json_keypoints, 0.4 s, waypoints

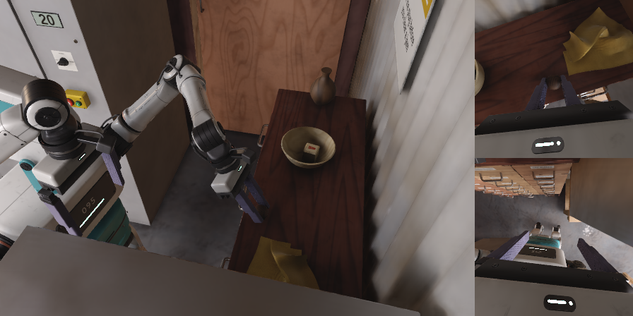R 298 -69 227, 0 0 -100, 0 -100 0, 128. L 566 165 42, 50 0 -87, 0 -100 0, 36. Camera 752 -355 836, -29 62 -73, 91 40 -2
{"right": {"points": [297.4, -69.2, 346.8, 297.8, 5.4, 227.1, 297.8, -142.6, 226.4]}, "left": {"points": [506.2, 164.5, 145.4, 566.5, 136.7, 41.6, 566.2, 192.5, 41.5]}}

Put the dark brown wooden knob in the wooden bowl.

{"right": {"points": [297.3, -69.3, 346.8, 297.7, 5.3, 227.2, 297.7, -142.7, 226.4]}, "left": {"points": [509.1, 211.3, 199.2, 569.3, 188.6, 95.4, 569.1, 234.4, 95.4]}}
